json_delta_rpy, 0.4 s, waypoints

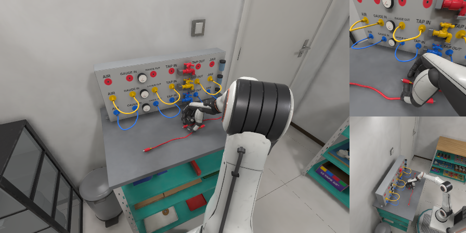R 589 -190 1, 0 50 -87, 100 1 0, 12, tips 25 43 155, 25 90 157, 9 62 106, -14 57 94, -30 55 85. Base. Head -23 38. Camera 20 121 586, 72 -31 -62, -40 -92 0

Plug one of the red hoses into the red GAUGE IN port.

{"arm": {"position": {"x": -0.5, "y": 0.0, "z": -6.6}, "grip": 0.06, "thumb": {"thumb_x": -0.2, "thumb_y": 3.0, "thumb_z": -0.2}, "index": {"index_x": 0.5, "index_y": -4.1, "index_z": -0.1}, "middle": {"middle_x": -0.1, "middle_y": 0.1, "middle_z": 0.2}, "ring": {"ring_x": -0.1, "ring_y": 0.7, "ring_z": -0.4}, "little": {"little_x": 0.3, "little_y": 0.0, "little_z": 0.0}}, "base": {"forward": 0.0, "left": -0.3, "turn_left": 0.0}, "head": {"pan": 0.6, "tilt": 0.1}}
